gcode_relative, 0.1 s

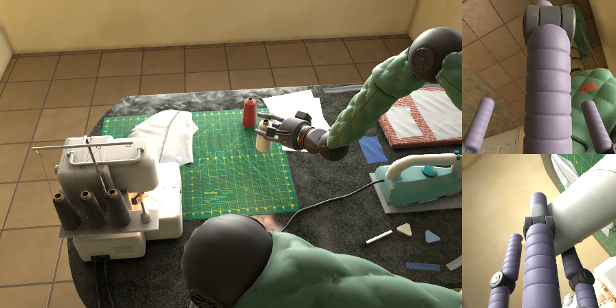R 412 -740 148, 60 -73 -31, -20 24 -95, 42. L 571 -20 427, 0 0 -100, 0 -100 0, 102. Camera 586 143 971, -6 -68 -73, -100 9 0

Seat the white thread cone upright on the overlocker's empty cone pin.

T1 G91 G1 X9.9 Y13.7 Z15.1 A0.0 B0.0 C0.7 S31.5
